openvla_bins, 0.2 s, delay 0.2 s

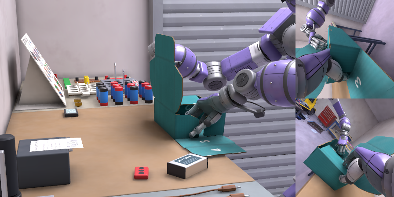R 65 -6 1440, -14 97 -20, 32 -14 -94, 32, tips 15 24 124, 21 73 126, 4 69 126, -12 69 122. L 128 98 1252, -66 75 -1, 25 21 -94, 0, tips 13 -33 125, 22 -44 123, 4 -47 122, -12 -49 121. Base. Camera 1197, -1 -98 -21

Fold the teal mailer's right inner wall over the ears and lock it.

128 140 130 151 133 135 26 129 133 127 128 127 128 128 128 128 128 127 128 128 128 128 128 128 128 0 128 128 128 128 128 128 128 128 128 128 128 128 128 128 128
